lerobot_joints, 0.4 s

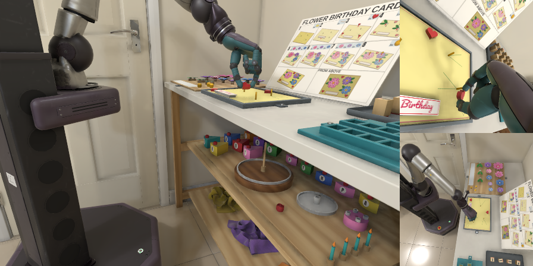R joints 46 20 -17 109 -35 14 27, 275 -468 834, -23 -17 -96, 48 -88 4, 10, tips 15 28 124, 15 62 125, 7 43 71, -10 41 63, -22 39 57. Torso joints 504. Base. Camera -352 -697 901, 81 50 -31, 52 -85 0
{"j1.pos": 45.7, "j2.pos": 20.3, "j3.pos": -17.2, "j4.pos": 108.8, "j5.pos": -34.6, "j6.pos": 14.4, "j7.pos": 27.0, "grip.pos": 10, "thumb_x.pos": 14.9, "thumb_y.pos": 28.0, "thumb_z.pos": 124.5, "index_x.pos": 15.3, "index_y.pos": 62.1, "index_z.pos": 125.4, "middle_x.pos": 6.7, "middle_y.pos": 43.4, "middle_z.pos": 71.0, "ring_x.pos": -10.0, "ring_y.pos": 40.9, "ring_z.pos": 62.7, "little_x.pos": -21.6, "little_y.pos": 39.4, "little_z.pos": 56.8, "t1.pos": 504.3, "forward.pos": 0.0, "left.pos": 0.0, "turn_left.pos": 0.0}

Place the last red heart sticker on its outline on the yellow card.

{"j1.pos": 87.2, "j2.pos": 21.4, "j3.pos": 24.3, "j4.pos": 107.3, "j5.pos": -4.4, "j6.pos": 14.1, "j7.pos": -12.9, "grip.pos": 0, "thumb_x.pos": 14.8, "thumb_y.pos": 31.2, "thumb_z.pos": 124.3, "index_x.pos": 15.5, "index_y.pos": 58.2, "index_z.pos": 124.5, "middle_x.pos": 6.6, "middle_y.pos": 43.3, "middle_z.pos": 70.8, "ring_x.pos": -10.0, "ring_y.pos": 41.1, "ring_z.pos": 62.7, "little_x.pos": -21.3, "little_y.pos": 39.4, "little_z.pos": 56.7, "t1.pos": 503.8, "forward.pos": -0.2, "left.pos": 0.2, "turn_left.pos": 0.0}
